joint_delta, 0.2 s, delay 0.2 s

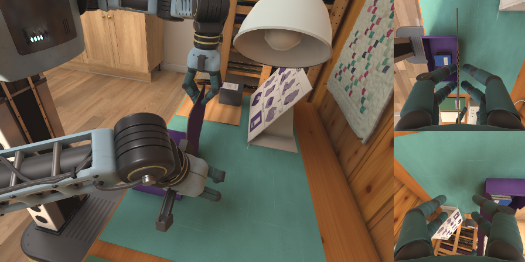R joints 41 45 -38 90 79 -72 -150, 563 -195 888, 26 52 -81, -96 15 -22, 45, tips 18 -31 131, 19 31 131, -19 31 131, -19 -31 131. L joints 85 17 -79 80 83 -99 -119, 510 39 967, 0 0 -100, 100 -1 0, 9, tips 18 13 131, 19 -12 131, -19 -11 131, -19 11 131. Torso joints 677. Base. Camera 601 -494 1246, -14 79 -59, 97 22 7

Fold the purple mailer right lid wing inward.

R498489491515484506523501t500500500i500500500m500500500r500499500 L500499500499500500500491t500492500i500504500m500505500r500495500
